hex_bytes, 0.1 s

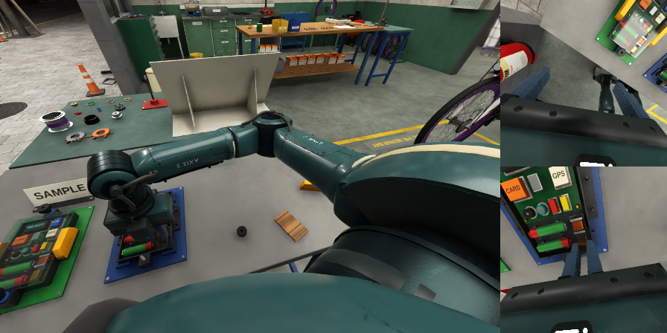R -213 418 200, 0 100 0, 96 0 28, 12. L -568 242 -16, 0 100 0, 80 0 60, 110. Base. Head -37 44. Camera 479, 0 69 72, 100 0 0

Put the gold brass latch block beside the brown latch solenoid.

7FC7FC83F7F27FC7F2FFF800800800800800800000800800800800800
